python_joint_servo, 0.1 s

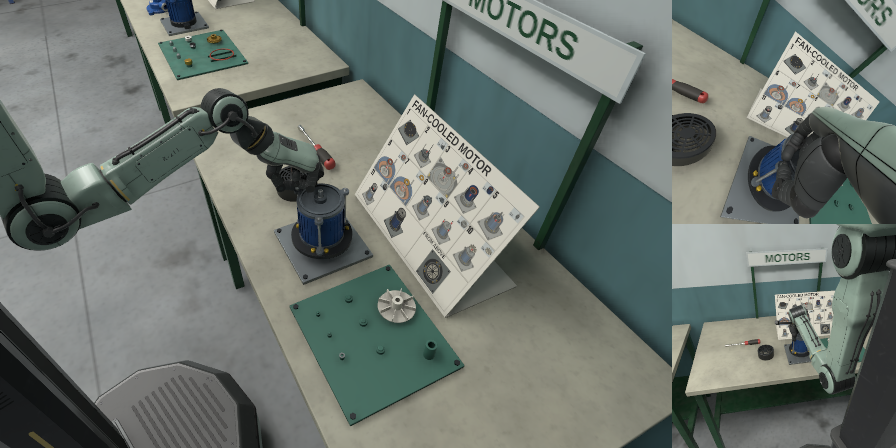R joints 5 -6 111 -16 -72 26, 530 -78 142, 0 0 -100, 86 -51 0, 0, tips 21 42 129, 24 69 131, 8 54 78, -14 52 69. Torso joints 840. Base. Camera 77 -704 835, 46 51 -72, 74 -67 0
arm.servo_j([0.092, -0.097, 1.939, -0.280, -1.260, 0.453])
arm.gripper.move(0.000)
arm.move_thumb(0.021, 0.042, 0.129)
arm.move_index(0.024, 0.069, 0.131)
arm.move_middle(0.008, 0.054, 0.078)
arm.move_ring(-0.014, 0.052, 0.069)
torso.move(0.840)
base.move(0.000, 0.000, 0.000)

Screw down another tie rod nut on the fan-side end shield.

arm.servo_j([0.184, -0.106, 1.945, -0.074, -1.198, 0.119])
arm.gripper.move(0.001)
arm.move_thumb(0.022, 0.042, 0.129)
arm.move_index(0.025, 0.070, 0.131)
arm.move_middle(0.008, 0.053, 0.082)
arm.move_ring(-0.014, 0.050, 0.073)
